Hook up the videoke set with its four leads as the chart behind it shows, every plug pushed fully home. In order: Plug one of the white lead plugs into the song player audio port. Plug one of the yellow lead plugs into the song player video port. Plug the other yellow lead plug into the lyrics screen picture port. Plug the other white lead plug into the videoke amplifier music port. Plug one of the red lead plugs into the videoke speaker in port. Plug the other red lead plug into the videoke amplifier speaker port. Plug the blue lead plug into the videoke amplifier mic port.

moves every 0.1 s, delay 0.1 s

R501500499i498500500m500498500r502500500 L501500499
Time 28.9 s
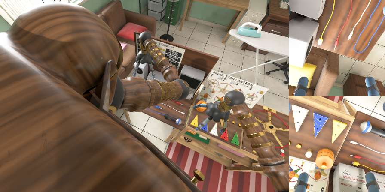C560 R609704321500600500438500578195t500390679i609500679m500609679r391500679e630640218 L503702431500600500562500422196t500610679i610500679m500390679r390500679e546637335 E551560

Ri491500502m500491502r509500502
Ri480500506m500480506r520500506
R498500499i480500505m500480505r520500505
Ri480500504m500480504r520500504
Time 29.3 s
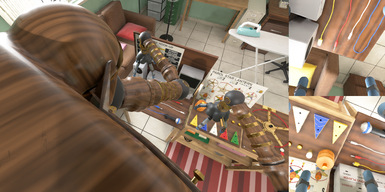C560 R609704322500600500438500578184t500390679i593500684m500593684r407500684e629639219 L503702431500600500562500422196t500610679i610500679m500390679r390500679e546637336 E551560

Ri479500503m500479503r521500503
Ri479500502m500479502r521500502
Ri480500501m500479501r520500501
Ri481500500m500480499r519500500
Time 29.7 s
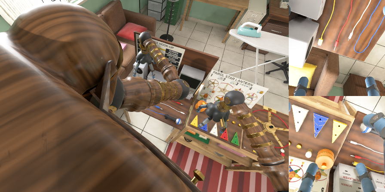C560 R609704321500600500438500578159t500390679i569500686m500569686r431500686e630640218 L503702431500600500562500422196t500610679i610500679m500390679r390500679e546637335 E551560

Ri482500499m500480498r518500499
Ri484500499m500480497r516500499
Ri485500499m500480496r515500499
Ri486500499m500481495r514500499
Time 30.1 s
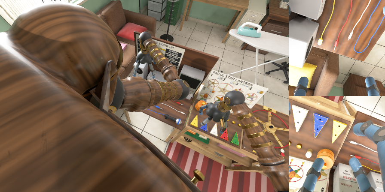C560 R609704321500600500438500578139t500390679i551500685m500548684r449500685e630640218 L503702431500600500562500422196t500610679i610500679m500390679r390500679e546637335 E551560

Ri486500498m500481494r514500498
Ri486500498m500482493r514500498
Ri486500497m500482492r514500497
R501501498i486500497m500483491r514500497
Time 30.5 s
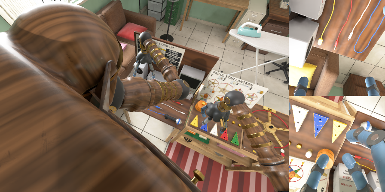C560 R609704321500600500438500578116t500390679i535500684m500525677r465500684e630640218 L503702431500600500562500422196t500610679i610500679m500390679r390500679e546637335 E551560

Ri486500496m500483490r514500496
Ri488500496m500484489r512500496
R501500499i493500498m500485489r507500498
Rm500486488
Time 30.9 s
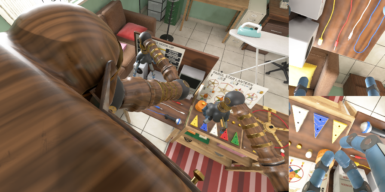C560 R609704321500600500438500578094t500390679i518500679m500503663r482500679e630640218 L503702431500600500562500422196t500610679i610500679m500390679r390500679e546637335 E551560

Rm500486487 Li497500500m500503500r503500500
Rm500487487 Li480500506m500520506r520500506
Rm500488486 Li480500505m500520505r520500505
Rm500489486 Li480500505m500520505r520500505
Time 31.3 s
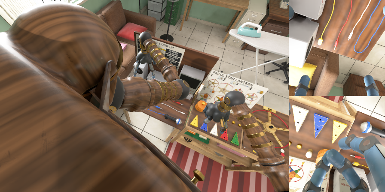C560 R609704321500600500438500578078t500390679i518500679m500487648r482500679e630640218 L503702431500600500562500422186t500610679i596500683m500404683r404500683e546637335 E551560

Rm500490485 Li479500503m500521503r521500503
Rm500491485 Li479500502m500521502r521500502
Rm500492485 Li479500501m500521501r521500501
Rm500495487 Li480500500m500520500r520500500
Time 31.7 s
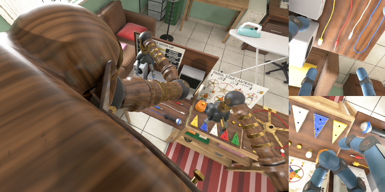C560 R609704321500600500438500578066t500390679i518500679m500476630r482500679e630640218 L503702431500600500562500422162t500610679i572500686m500428686r428500686e546637335 E551560

Rm500497490 Li481500499m500520499r519500499
Rm500499492 Li482500499m500520498r518500499
Rm500500493 Li484500499m500520497r516500499
Rm500501494 Li485500498m500520495r515500498
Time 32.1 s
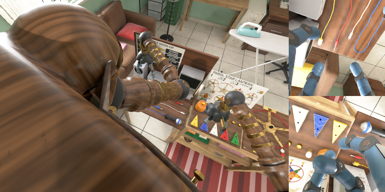C560 R609704321500600500438500578063t500390679i518500679m500473619r482500679e630640218 L503702431500600500562500422141t500610679i552500685m500449685r448500685e546637335 E551560

Rm500501495 Li485500498m500519494r515500498
Li485500497m500519493r514500497
Li486500497m500518492r514500497
Li486500497m500518491r514500497
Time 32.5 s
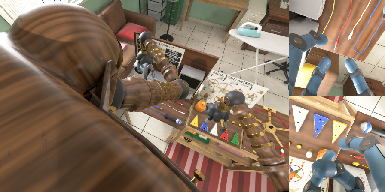C560 R609704321500600500438500578064t500390679i518500679m500474613r482500679e630640218 L503702431500600500562500422115t500610679i533500682m500475676r467500682e546637335 E551560

L501499498i487500497m500517491r513500497
Lm500516490
Lm500515489
Lm500515488
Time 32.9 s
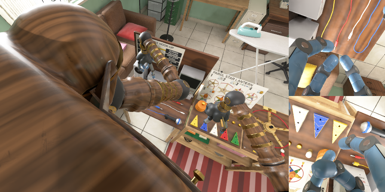C560 R609704321500600500438500578064t500390679i518500679m500474613r482500679e630640218 L504702431500600500562500422096t500610679i520500679m500495665r479500679e546637335 E551560

Lm500514488
R501501498 Lm500513487
R502501497 Lm500512486 B501501501
R504500495 Lm500511486 B501502503
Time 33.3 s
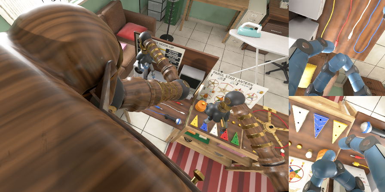C560 R610705321500600500438500578064t500390679i518500679m500474613r482500679e630640218 L504702431500600500562500422081t500610679i520500679m500510651r480500679e546637335 E551560

R505500493500501500500 Lm500510485 B501504505
R506501491 Lm500509485 B501505506
R507501489500501500500 Lm500509485 B502506507
R510501488500502500500 Lm500507486 B502507508
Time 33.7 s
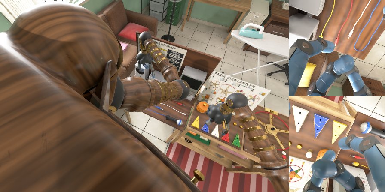C560 R612704317500600500439500579064t500390679i518500679m500474613r482500679e632640214 L504702431500600500562500422069t500610679i520500679m500522633r480500679e548637334 E551560

R513502486 Lm500504488 B503508510
R514503484500502501500 Lm500501491 B502509511
R515504482500503501500 Lm500500493 B502509511
R516504480 Lm500499494 B501509510
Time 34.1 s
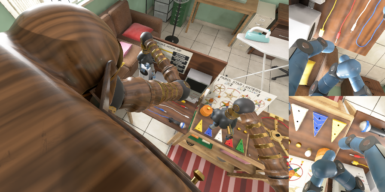C560 R620704309500600501442499581064t500390679i518500679m500474613r482500679e635642204 L507702430500600500562500422064t500610679i520500679m500526618r480500679e551637333 E551560

R516503478499502500500 Lm500499495 B500509511
R515502476499503500500 B500510512
R513501474500503500500e501500484 B500512513
R514501473500503500500 B501513514
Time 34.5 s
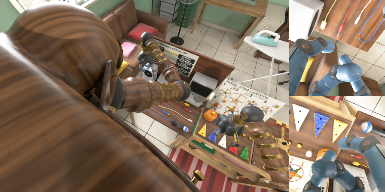C560 R625704299500600501445500583064t500390679i518500679m500474613r482500679e634643193 L507702429500600500562500422065t500610679i520500679m500526613r480500679e550637332 E551560

R515501473499504500500 B501514514
R514502474499504501500 B503514516
R514502473499503501500 B504513517
R512500471499503500500 B505513517
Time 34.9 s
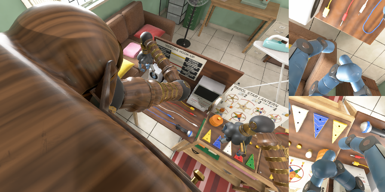C560 R628705289500600501449499586064t500390679i518500679m500474613r482500679e630643184 L504702431500600500562500422065t500610679i520500679m500526613r480500679e548637333 E551560

R510498468500504500500 B505514518
R508497467500504500500 B504516519
R507496467499503499500 B503517519
R509497466499503499500 B503518520
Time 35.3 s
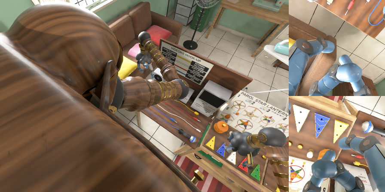C560 R631705274500600501454499589064t500390679i518500679m500474613r482500679e623643169 L500702431500600500562500422065t500610679i520500679m500526613r480500679e542637337 E551560

R511499466499504500500 B503518520
R512501467499504501500 B503518519
R512501466499504501500 B504517518
R511500465500504500500 B504516518
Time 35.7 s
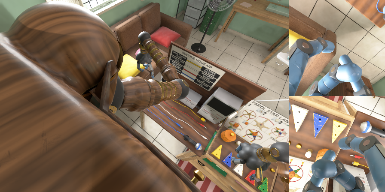C560 R637705258500600500460500592064t500390679i518500679m500474613r482500679e619642155 L501702431500600500562500422065t500610679i520500679m500526613r480500679e543637336 E551560

R510499466500504500500 B504515519
R508499467499503500500 B503515519
R507499468499503500500 B503515518
R507499469500503500500 B503515517
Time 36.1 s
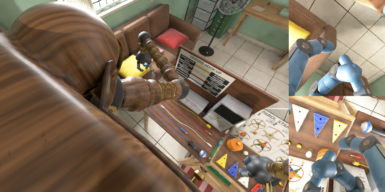C560 R641705244500600500465500594064t500390679i518500679m500474613r482500679e614639143 L501702431500600500562500422065t500610679i520500679m500526613r480500679e543637336 E551560

R507499470500503500500 B504514516
R506500471499503500500 B504514515
R506500472499503500500 B503513515
R505499473500503500500 B502512515
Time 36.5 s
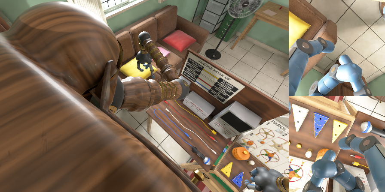C560 R644705233500600500469500595064t500390679i518500679m500474613r482500679e609637134 L501702431500600500562500422065t500610679i520500679m500526613r480500679e544637335 E551560

R503499475500503500500 B503511514
R502499476500503500500 B503511512
R503499479 B502510511
R503499481500502500500 B502509510
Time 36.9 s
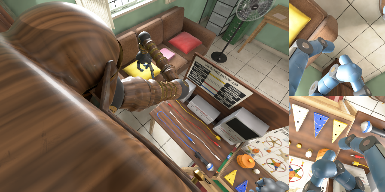C560 R646705221500600501473499596064t500390679i518500679m500474613r482500679e603634125 L501702431500600500562500422065t500610679i520500679m500526613r480500679e543637337 E551560

R502499483 B502508509
R501500485499502500500 B502507508
R501500487 B501506507
R501499488500501500500 B501505506
